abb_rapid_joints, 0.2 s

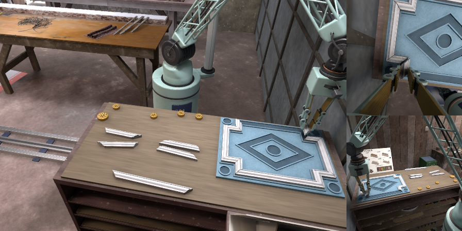R joints -32 30 103 -1 48 59, 657 383 85, 0 -2 -100, -44 -90 2, 24. Torso joints 24. Base. Camera 1277 -378 786, -74 21 -64, 26 96 1
MoveAbsJ [-31.8,30.1,103.0,-1.1,47.7,58.6], vmax, fine, tool0;
g_MoveTo 23.9;
Set_torso [23.8];
Set_base [0.0,0.0,0.0];

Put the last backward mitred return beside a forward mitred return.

MoveAbsJ [-31.8,30.4,103.6,-0.5,46.0,58.6], vmax, fine, tool0;
g_MoveTo 15.2;
Set_base [-0.1,-0.2,0.0];
